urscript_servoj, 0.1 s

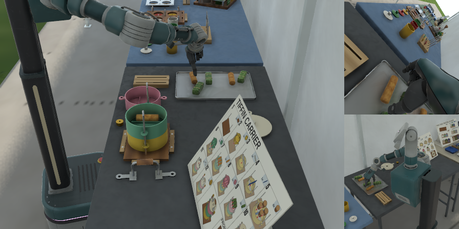R joints 74 47 -99 82 115 -42 -68, 569 -135 69, 13 -1 -99, 11 99 0, 60, tips 15 -4 124, 15 98 126, 6 44 74, -10 40 66, -22 39 60. Torso joints 773. Base. Camera 132 -1556 867, 19 79 -58, 97 -24 -1
servoj([1.2999, 0.8212, -1.7248, 1.4350, 1.9998, -0.7248, -1.1902])
rq_move(96)
set_thumb([0.015, -0.004, 0.124])
set_index([0.015, 0.098, 0.126])
set_middle([0.006, 0.044, 0.074])
set_ring([-0.010, 0.040, 0.066])
set_little([-0.022, 0.039, 0.060])
set_torso([0.773])
set_base([0.000, 0.000, 0.0000])

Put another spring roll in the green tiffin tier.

servoj([1.2901, 0.8204, -1.7251, 1.4362, 1.9908, -0.7075, -1.1947])
rq_move(85)
set_thumb([0.015, -0.009, 0.124])
set_index([0.015, 0.103, 0.125])
set_little([-0.021, 0.039, 0.060])
set_base([0.000, 0.000, 0.0001])
